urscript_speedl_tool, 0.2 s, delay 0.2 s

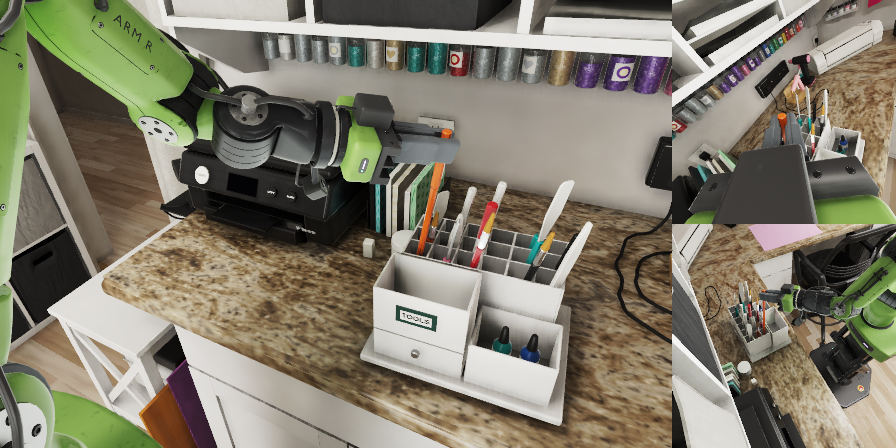R 109 228 486, 95 24 22, 17 22 -96, 10. Camera 553, -3 56 83, 100 6 0

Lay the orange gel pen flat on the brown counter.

speedl(in_tool([0.070, -0.008, -0.020, 0.00, 0.00, 0.00]), a=5)
rq_move(236)
